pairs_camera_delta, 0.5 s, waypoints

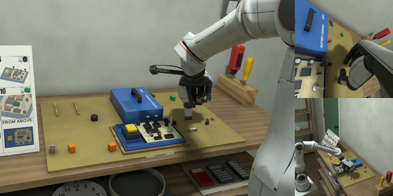R 141 63 982, 7 93 37, 17 -38 91, 6, tips 24 47 154, 25 87 156, 9 61 104, -14 58 91, -30 56 83. Base. Camera 1310, 9 -91 -41

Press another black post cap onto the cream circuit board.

position x=+83 y=+7 z=+35 rotation rx=+2.3 ry=-32.4 rz=-4.2 grip=-1 thumb thumb_x=+0 thumb_y=+1 thumb_z=+0 index index_x=+0 index_y=+0 index_z=+0 middle middle_x=+0 middle_y=+0 middle_z=+0 ring ring_x=+0 ring_y=-1 ring_z=+2 little little_x=+1 little_y=+0 little_z=+1 | base forward=+0 left=+0 turn_left=+0.0
